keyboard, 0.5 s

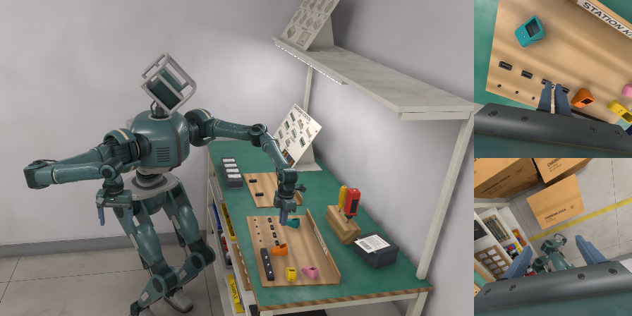R -384 816 1175, 0 100 0, -100 0 -3, 86. L 232 914 1367, 0 100 0, 31 0 -95, 8. Base. Camera 997, 2 42 91, 100 -5 0

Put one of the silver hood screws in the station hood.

L> x3 B -12 14 16.1
